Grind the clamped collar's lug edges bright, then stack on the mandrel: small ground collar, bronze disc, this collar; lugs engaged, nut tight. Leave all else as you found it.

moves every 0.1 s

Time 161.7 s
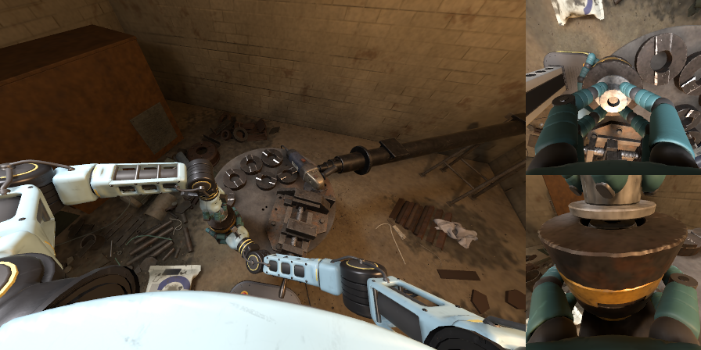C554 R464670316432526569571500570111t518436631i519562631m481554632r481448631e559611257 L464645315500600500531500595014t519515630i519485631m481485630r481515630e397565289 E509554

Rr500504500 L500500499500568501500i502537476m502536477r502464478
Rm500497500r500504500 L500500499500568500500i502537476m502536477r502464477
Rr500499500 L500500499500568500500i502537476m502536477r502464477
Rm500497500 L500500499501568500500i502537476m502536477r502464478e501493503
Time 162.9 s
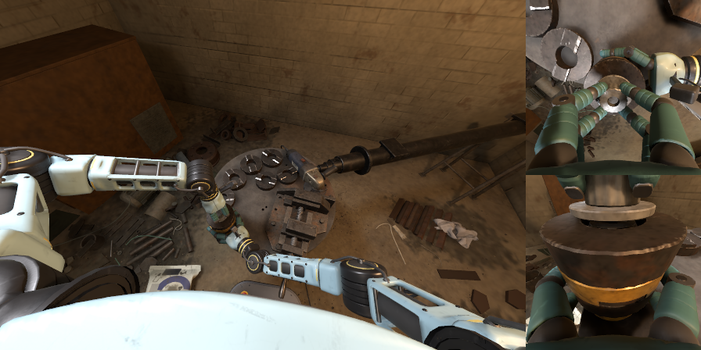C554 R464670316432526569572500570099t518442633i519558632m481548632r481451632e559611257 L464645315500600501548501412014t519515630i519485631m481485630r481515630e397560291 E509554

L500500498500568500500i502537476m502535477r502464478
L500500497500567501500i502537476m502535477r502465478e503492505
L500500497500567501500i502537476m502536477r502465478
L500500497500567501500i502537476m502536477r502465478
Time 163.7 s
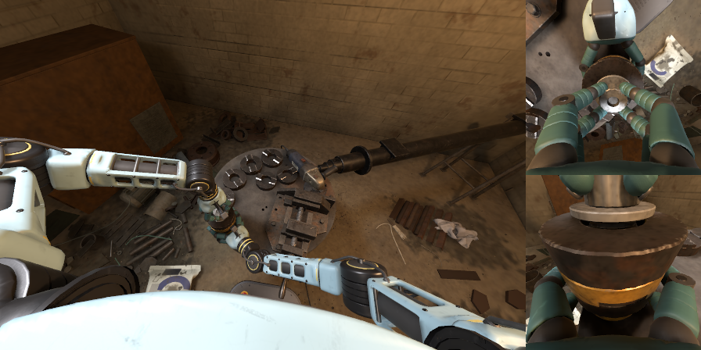C554 R464670316433526569572500570099t518443633i519558632m481548632r481451632e559610257 L464645316501600501422501438014t519515630i519485631m481484630r481515630e398556292 E509554

Li502537476m502536476r502465478
L500500495i502537476m502536476r502465478
Li502537476m502536476r502465478
Li502537476m502536476r502465478
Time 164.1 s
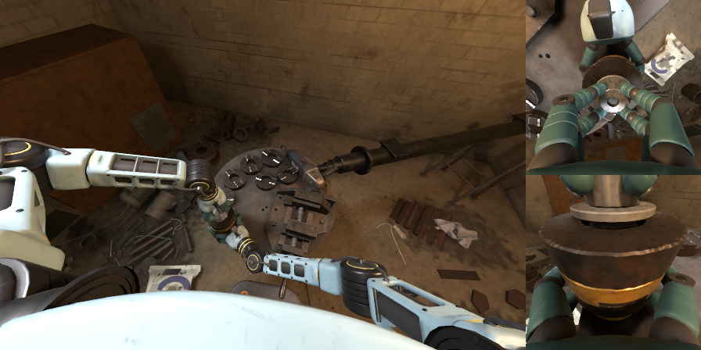C555 R464670315433526569572500570099t518442633i519557632m481549632r481452632e559610256 L464645316501600501421501439014t519515630i519485631m481484630r481515630e398556292 E509554

Rm500454492 Li502537476m502536476r502465478
R500499495500500500500 Lt499488495i501521490m501520490r501480491
Rm500453491 L500501494t500501500i500500501m500501500r500501500
Lt500502500i500498500m500498500r500502500
Lt500504500i500497500m500497500r500504500
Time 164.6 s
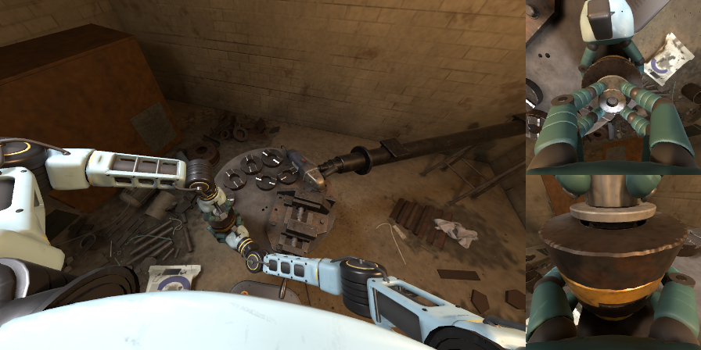C555 R464670316433526569572500570099t518443633i519557632m481549632r481452632e559610256 L464645315501600501421501439019t519516630i519482632m481481631r481516630e398556292 E509554

Lt500511501i500490499m500491500r500512500
Lt500512501i500487499m500489500r500515500
Li500490500m500490500
L501499499500500500500i500496500m500494500r500505500
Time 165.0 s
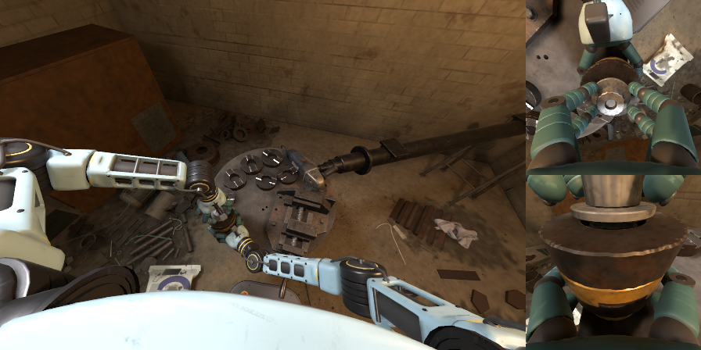C554 R464670316433526569572500570099t518443633i519557632m481549632r481452632e559610257 L464645315501600501421501439041t519528631i519470631m481470631r481529631e399556292 E509554

L501499499m500499500
Lt499501500m500501500
L501499498500488500500
L501499499500466500500
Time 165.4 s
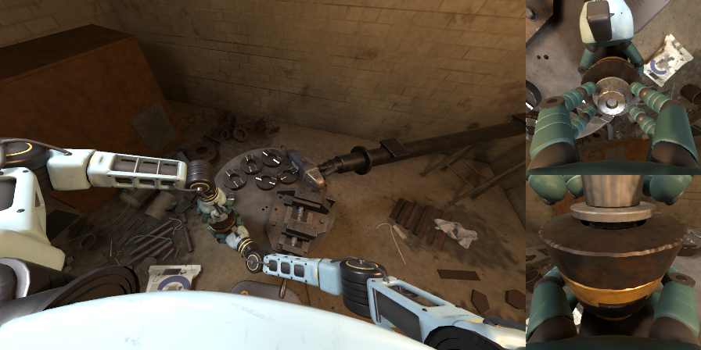C554 R464670316433526569572500570099t518443633i519557632m481548632r481452632e559611257 L464645315501600500422501437043t518529631i519470631m481469631r481531631e399556293 E509554

L501499499500447500500m500501500e501503500
L501499499500436500500
L501499499500433500500
L501499499500432500500
